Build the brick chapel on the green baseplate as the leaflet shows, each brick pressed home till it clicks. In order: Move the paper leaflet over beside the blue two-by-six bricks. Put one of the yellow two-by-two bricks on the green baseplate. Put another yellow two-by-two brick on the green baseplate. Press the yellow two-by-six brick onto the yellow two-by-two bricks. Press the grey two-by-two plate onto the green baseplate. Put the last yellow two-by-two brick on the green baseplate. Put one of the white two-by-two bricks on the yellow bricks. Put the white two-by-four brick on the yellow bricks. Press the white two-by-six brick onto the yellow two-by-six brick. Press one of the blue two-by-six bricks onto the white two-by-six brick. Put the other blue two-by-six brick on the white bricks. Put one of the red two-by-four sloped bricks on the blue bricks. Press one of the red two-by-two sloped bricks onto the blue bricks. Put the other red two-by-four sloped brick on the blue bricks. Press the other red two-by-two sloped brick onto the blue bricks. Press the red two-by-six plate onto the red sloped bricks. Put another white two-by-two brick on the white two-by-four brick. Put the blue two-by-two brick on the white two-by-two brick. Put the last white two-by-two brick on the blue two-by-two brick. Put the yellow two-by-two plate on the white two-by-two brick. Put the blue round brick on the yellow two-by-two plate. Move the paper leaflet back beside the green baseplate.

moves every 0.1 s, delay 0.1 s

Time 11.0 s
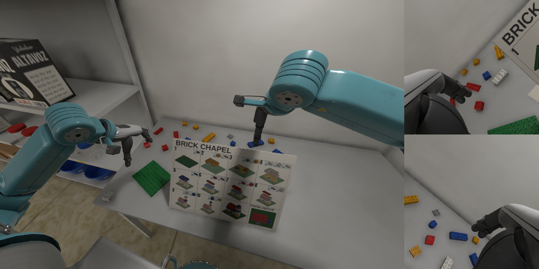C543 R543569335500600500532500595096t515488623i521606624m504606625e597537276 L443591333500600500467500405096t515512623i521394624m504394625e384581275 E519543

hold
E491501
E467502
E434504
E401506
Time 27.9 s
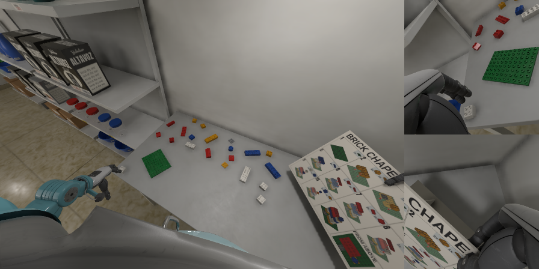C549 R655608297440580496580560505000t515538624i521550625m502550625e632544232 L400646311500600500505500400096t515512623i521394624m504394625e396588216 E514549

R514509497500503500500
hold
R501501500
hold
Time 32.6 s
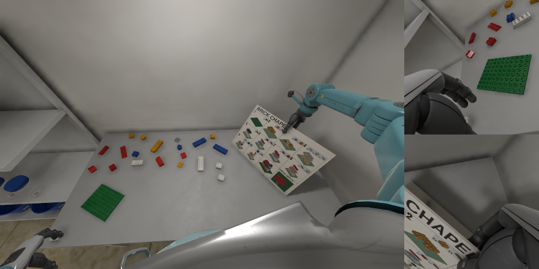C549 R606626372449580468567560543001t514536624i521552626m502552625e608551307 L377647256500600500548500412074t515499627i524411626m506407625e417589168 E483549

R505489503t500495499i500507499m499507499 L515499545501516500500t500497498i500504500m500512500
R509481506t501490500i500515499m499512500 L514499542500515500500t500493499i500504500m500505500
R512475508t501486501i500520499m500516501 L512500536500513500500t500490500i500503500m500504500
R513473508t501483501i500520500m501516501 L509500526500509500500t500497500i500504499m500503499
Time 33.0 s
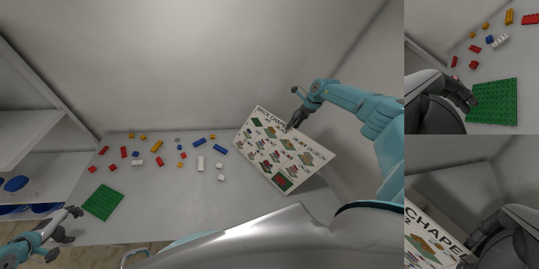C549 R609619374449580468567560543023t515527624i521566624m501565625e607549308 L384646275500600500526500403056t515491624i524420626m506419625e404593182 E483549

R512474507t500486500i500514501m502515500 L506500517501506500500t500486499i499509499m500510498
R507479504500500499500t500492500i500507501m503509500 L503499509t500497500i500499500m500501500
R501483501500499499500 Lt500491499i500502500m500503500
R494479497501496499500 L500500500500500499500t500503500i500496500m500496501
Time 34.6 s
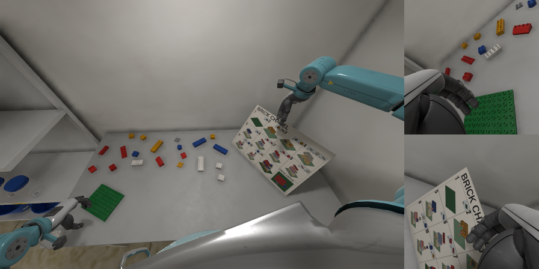C549 R582599362488593466533536587050t515514624i521580625m504579625e620541295 L385646280500600500520500402049t515485624i524421625m506421625e402594186 E483549

R472501488506483499500
R472502490506484499500
R472503492506484499500
R473505495506483499500
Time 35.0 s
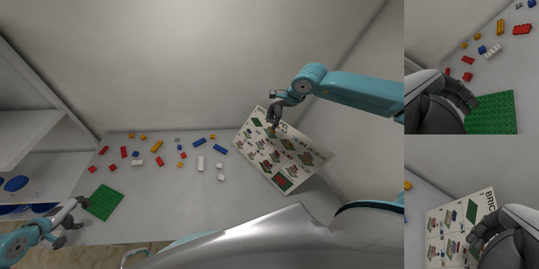C549 R571600358497596473511527596050t515514624i521580625m504579625e620541294 L385646280500600500520500402049t515485624i524421625m506421625e402594186 E483549

R473507496506483500500
R473508498506484501500
R473509500506484501500
R473510502507483501500e494503508
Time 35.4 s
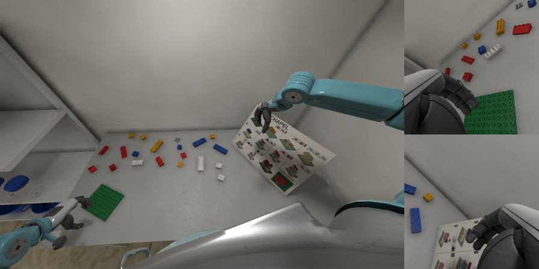C549 R561603357502598480490520598050t515514624i521580625m504579625e619542296 L385646280500600500520500402049t515485624i524421625m506421625e402594186 E483549

R473511503507483502500e494502508
R474512504506484502500
R474514504506484502500
R474518505506484503500
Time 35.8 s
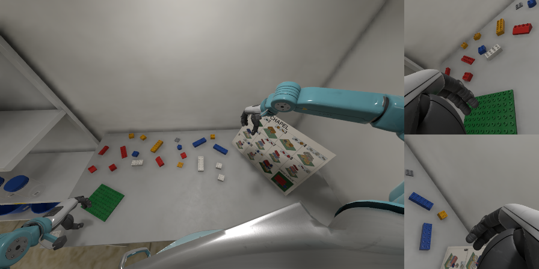C549 R550608359504599490466510593050t515514624i521580625m504579625e616544299 L385646280500600500520500402049t515485624i524421625m506421625e402594186 E483549

R475523504506484503500
R480529503505487503500
R485531502504490502500
R492527502502495502500
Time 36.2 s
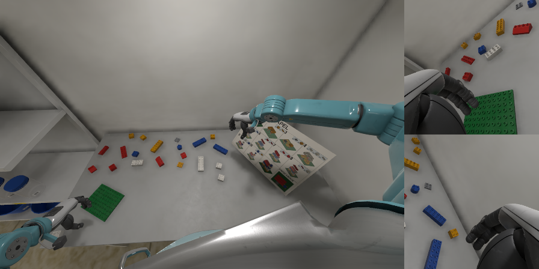C549 R540618361501600499447502585050t515514624i521580625m504579625e612549303 L385646280500600500520500402049t515485624i524421625m506421625e402594186 E483549

R497519501501498501500
R499509500
hold
R500500500
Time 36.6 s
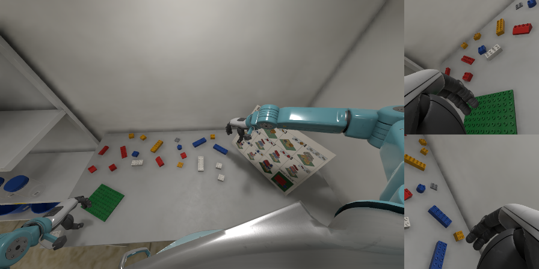C549 R538625361500600500444500583050t515514624i521580625m504579625e610552305 L385646280500600500520500402049t515485624i524421625m506421625e402594186 E483549

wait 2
B499502496
B498506489
B496511481
B494515473
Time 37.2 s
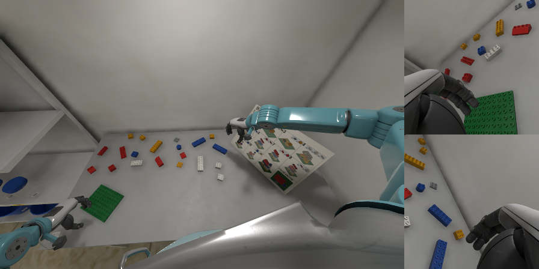C549 R538625361500600500444500583050t515514624i521580625m504579625e610552304 L385646280500600500520500402049t515485624i524421625m506421625e402594186 E483549

B493519465
B492522458
B491526452
B490530446
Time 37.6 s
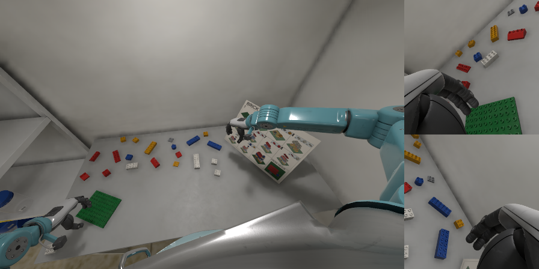C549 R538625361500600500444500583050t515514624i521580625m504579625e610552305 L385646280500600500520500402049t515485624i524421625m506421625e402594186 E483549

B489533440
B488536435
B488538430
B487540426
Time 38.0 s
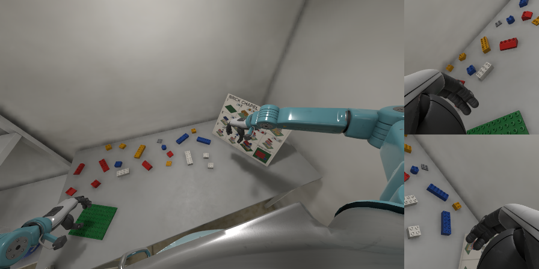C549 R538625361500600500444500583050t515514624i521580625m504579625e610552300 L385646280500600500520500402049t515485624i524421625m506421625e399594187 E483549

B487542423
B486543421
B486544419
B486545418
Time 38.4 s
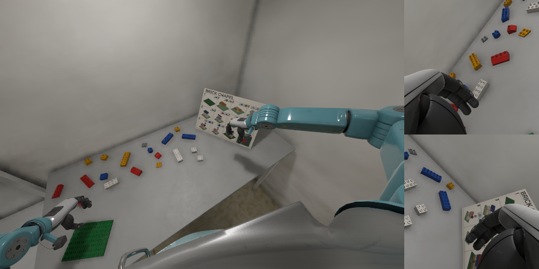C549 R538625361500600500444500583050t515514624i521580625m504579625e610552305 L385646280500600500520500402049t515485624i524421625m506421625e402594186 E483549

B486545418
B486544419
B486544421
B487543423
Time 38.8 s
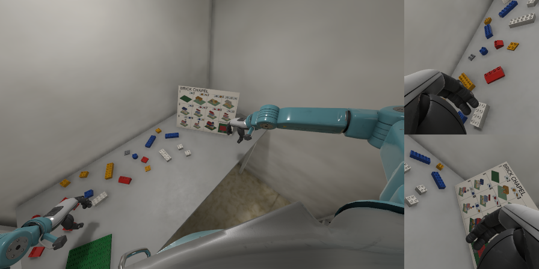C549 R538625361500600500444500583050t515514624i521580625m504579625e610552305 L385646280500600500520500402049t515485624i524421625m506421625e402594186 E483549

B487541425
B488538429
B488536433
B489533438
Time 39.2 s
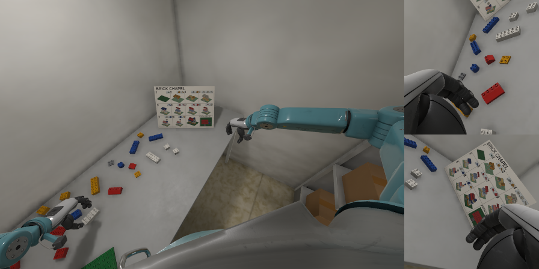C549 R538625361500600500444500583050t515514624i521580625m504579625e610552305 L385646280500600500520500402049t515485624i524421625m506421625e402594186 E483549

B490530444
B491527451
B491524457
B493520464
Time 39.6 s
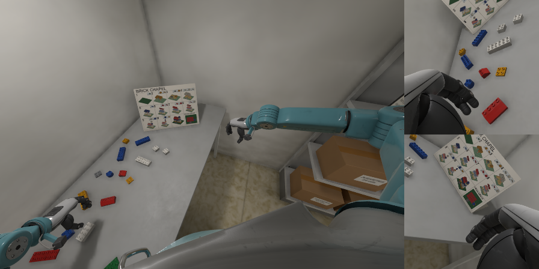C549 R538625361500600500444500583050t515514624i521580625m504579625e610552302 L385646280500600500520500402049t515485624i524421625m506421625e401594187 E483549

B494515471
B496511478
B497507486
hold
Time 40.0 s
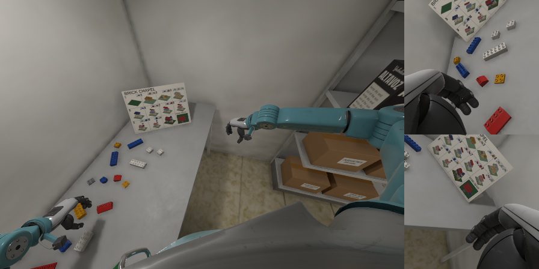C549 R538625361500600500444500583050t515514624i521580625m504579625e610552305 L385646280500600500520500402049t515485624i524421625m506421625e402594186 E483549

hold
hold
hold
hold
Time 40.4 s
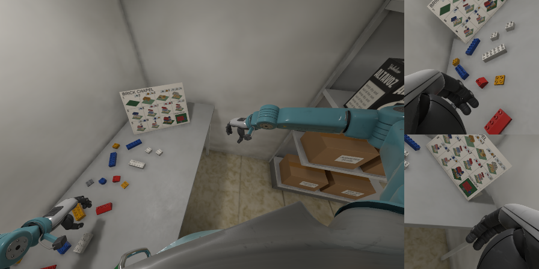C549 R538625361500600500444500583050t515514624i521580625m504579625e610552305 L385646280500600500520500402049t515485624i524421625m506421625e402594186 E483549

hold
hold
Re501502500 L500499500e499502500
R500499500e502504500 Le498505499
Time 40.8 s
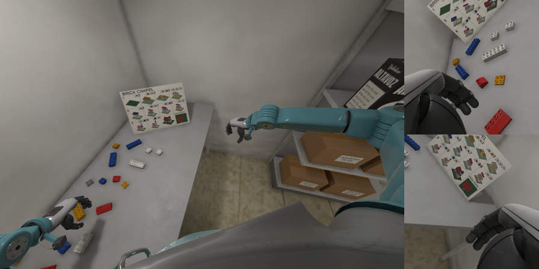C549 R538625361500600500444500583050t515514624i521580625m504579625e610552305 L385646280500600500520500402049t515485624i524421625m506421625e402594186 E483549

Re503505499 Le497507499
Re503506499 Le496507499
Re503508499 Le496509499
Re503510499 Le495511499
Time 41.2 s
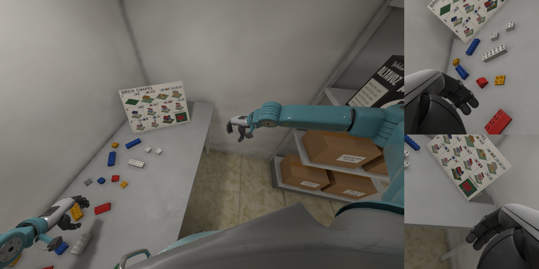C549 R538621361500600500444500583050t515514624i521580625m504579625e611551304 L386642280500600500520500402049t515485624i524421625m506421625e401593185 E483549

Re504511499 Le494512499
Re504512499 Le493513500
R500499500e504513499 L500499500e493514500
Re504514500 Le493514500
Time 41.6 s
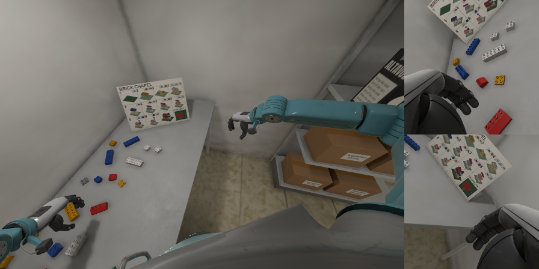C549 R539614359500600500444500583050t515514624i521580625m504579625e613548302 L386635278500600500520500402049t515485624i524421625m506421625e400590183 E483549

Re504514500 Le493514501
Re503515500 Le493514501
Re503515500 Le493514501
Re503515500 Le493514502
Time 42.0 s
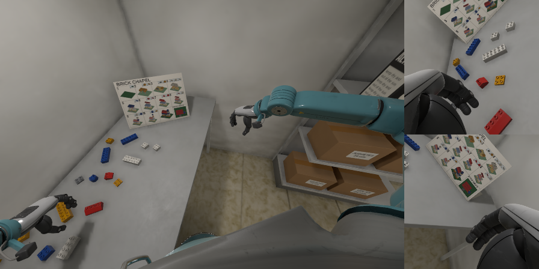C549 R540605357500600500444500583050t515514624i521580625m504579625e615545300 L387626276500600500520500402049t515485624i524421625m506421625e397587181 E483549

Re502515501 Le493514502
Re502515501 Le493514503
Re502515501 Le493514503
R500501500e502516501 Le493514503
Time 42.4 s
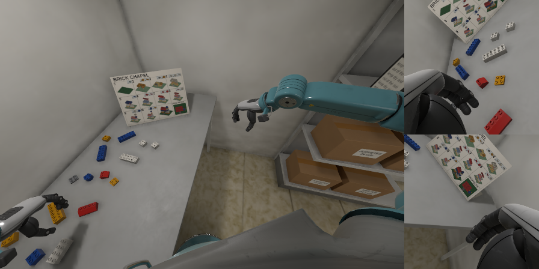C549 R540596354500600500444500583050t515514624i521580625m504579625e617542297 L388617273500600500520500402049t515485624i524421625m506421625e395584179 E483549

Re501514502 L499501500e494512503
Re501511502 Le495510503
Re501509501 Le496508502
hold
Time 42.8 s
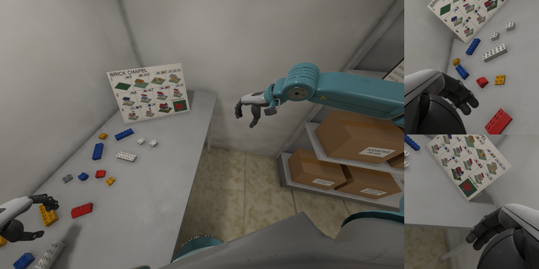C549 R541588352500600500444500583050t515514624i521580625m504579625e619540295 L388609270500600500520500402049t515485624i524421625m506421625e394582177 E483549

R500501500e500505501 L500501500e498504502
Re500504501 Le498504501
hold
hold
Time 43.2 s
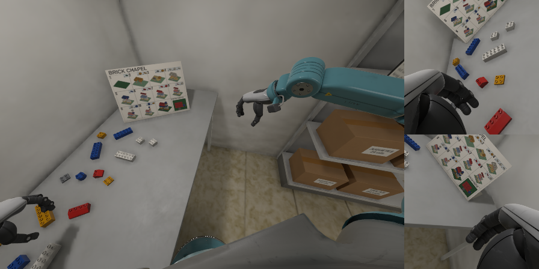C549 R542585350500600500444500583050t515514624i521580625m504579625e619539294 L389606269500600500520500402049t515485624i524421625m506421625e393580177 E483549

hold
hold
hold
E503500
E517500
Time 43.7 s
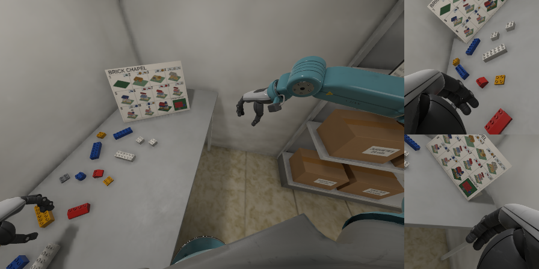C549 R542585350500600500444500583050t515514624i521580625m504579625e619539294 L389606269500600500520500402049t515485624i524421625m506421625e393580177 E483549

E541500
E571500
E600500
E625500
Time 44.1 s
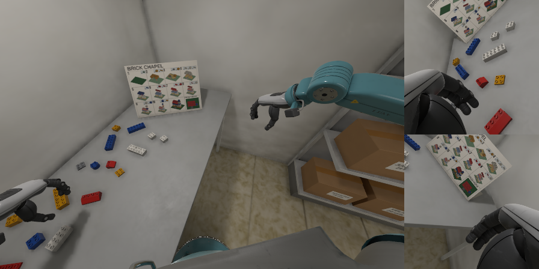C549 R564585340500600500461500592050t515514624i521580625m504579625e629539269 L398606290500600500500500400049t515485624i524421625m506421625e384580199 E494549

E645500
E657500
E661500
E658500
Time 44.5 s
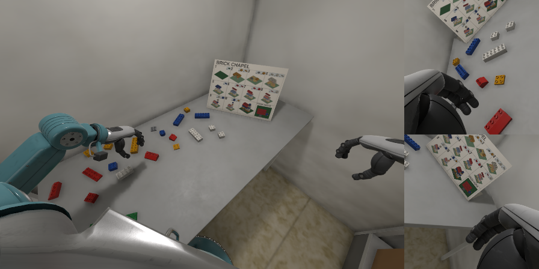C549 R609585291500600500514500599050t515514624i521580625m504579625e628539198 L441606335500600500449500414049t515485624i524421625m506421625e382580264 E525549

E647500
E628500
E603500
E573500
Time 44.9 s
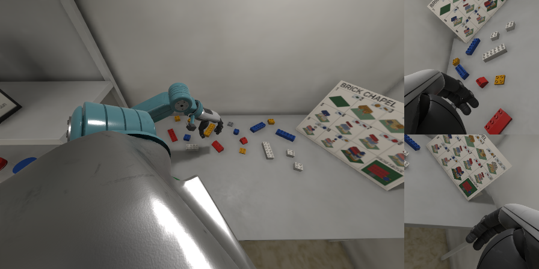C549 R620585205500600500576500565050t515514624i521580625m504579625e573539122 L522606348500600500405500469049t515485624i524421625m506421625e431580333 E567549

E542500
hold
hold
hold
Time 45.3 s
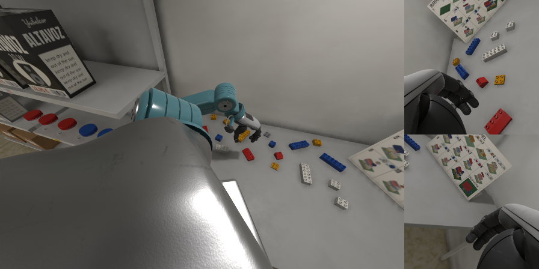C549 R612585182500600500587500549050t515514624i521580625m504579625e550539110 L543606341500600500401500488049t515485624i524421625m506421625e451580345 E577549

hold
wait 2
L498501507
L495501515
L492502525500501500500
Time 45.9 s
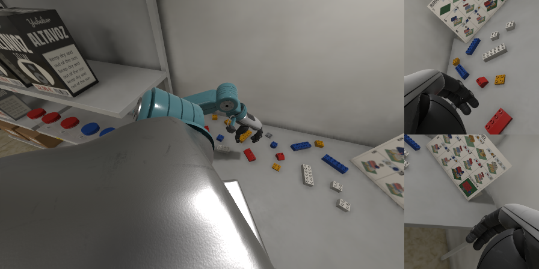C549 R612585182500600500587500549050t515514624i521580625m504579625e549539110 L544606342500600500401500488049t515485624i524421625m506421625e451580345 E578549

L489504533500502500500
L486505541500503500500
L485504545
L485504547500502500500
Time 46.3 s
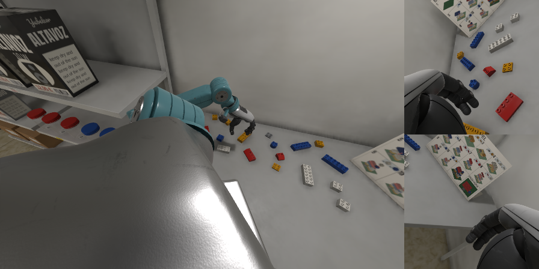C549 R612585182500600500587500549050t515514624i521580625m504579625e549539110 L539607356500600499400500491049t515485624i524421625m506421625e447579343 E578549

L485505548500503501500
L484504548501503501500
L484504548501502500500
L484504547501502500500
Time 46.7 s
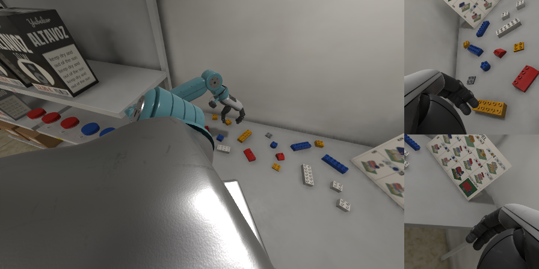C549 R612585182500600500587500549050t515514624i521580625m504579625e549539109 L533609376500600499400500495049t515485624i524421625m506421625e447576345 E578549

L485505547501502500500
L485507547500502500500
L485509547500503501500
L485514545501503501500
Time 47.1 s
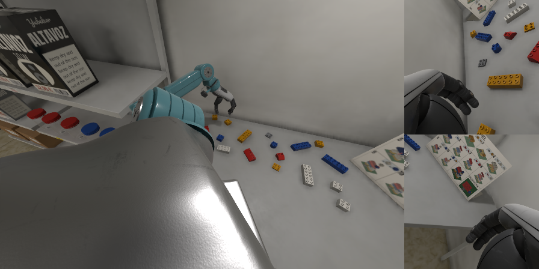C549 R612585182500600500587500549050t515514624i521580625m504579625e549539110 L526611396501600499400501498049t515485624i524421625m506421625e452574350 E578549

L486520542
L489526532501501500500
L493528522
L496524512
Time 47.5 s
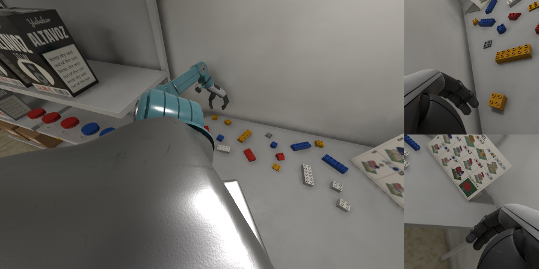C549 R612585182500600500587500549050t515514624i521580625m504579625e549539109 L520619413500600499400500502049t515485624i524421625m506421625e461570356 E578549

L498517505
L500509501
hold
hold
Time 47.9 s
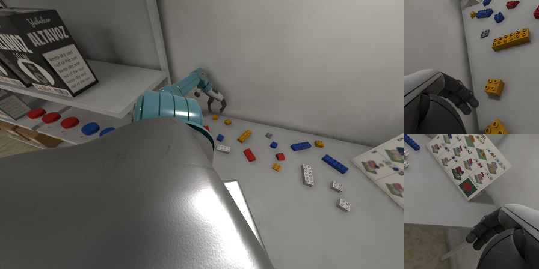C549 R612585182500600500587500549050t515514624i521580625m504579625e549539110 L519627416500600500400500502049t515485624i524421625m506421625e465571357 E578549

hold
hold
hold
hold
